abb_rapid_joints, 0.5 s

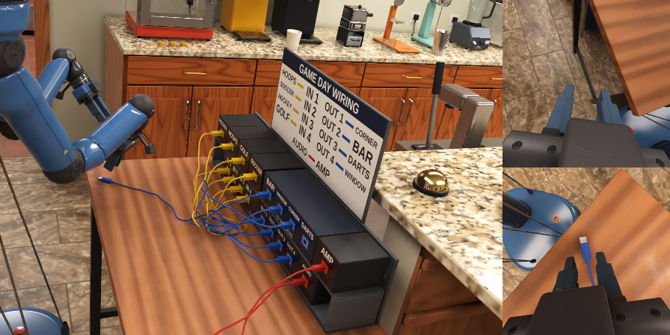R joints -43 23 85 24 -110 -92, 372 169 869, -31 24 -92, 61 79 0, 28. L joints 58 2 117 40 -110 -69, 381 443 913, 54 -29 -79, -47 -88 0, 34. Torso joints 667. Base. Camera 124 -1350 1662, 38 81 -44, 92 -36 14
T_ROB_R: MoveAbsJ [-42.6,23.1,84.9,24.2,-110.3,-91.9], vmax, fine, tool0;
T_ROB_R: g_MoveTo 27.8;
T_ROB_L: MoveAbsJ [58.1,1.6,117.2,40.4,-110.4,-68.7], vmax, fine, tool0;
T_ROB_L: g_MoveTo 33.8;
Set_torso [667.3];
Set_base [0.0,0.0,0.0];

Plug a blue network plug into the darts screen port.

T_ROB_R: MoveAbsJ [-43.6,22.3,80.2,23.5,-105.4,-94.6], vmax, fine, tool0;
Set_base [0.1,-0.1,0.0];
